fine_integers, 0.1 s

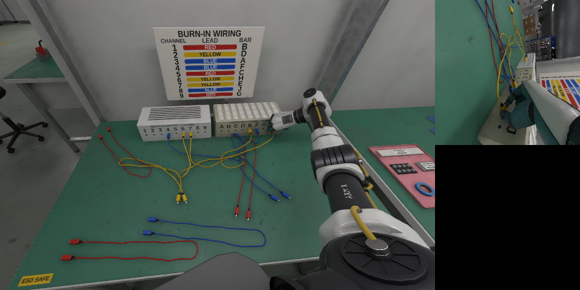R 553 -554 874, 58 -10 -81, 18 98 1, 0, tips 18 37 123, 16 58 124, 7 45 63, -11 43 56, -22 42 51. Base. Head -25 44. Camera 85 -39 1435, 62 -30 -72, -42 -91 2
55285,-55440,87366,2337,24969,-689,0,1792,3732,12347,1644,5836,12446,669,4460,6308,-1051,4269,5625,-2197,4216,5093,0,0,0,-4367,7692

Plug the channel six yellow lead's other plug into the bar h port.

55110,-55318,87350,3194,24813,-994,30,1827,6758,10875,2209,2730,10757,665,4524,6309,-1072,4288,5615,-2154,4217,5076,6,-2,0,-4347,7692
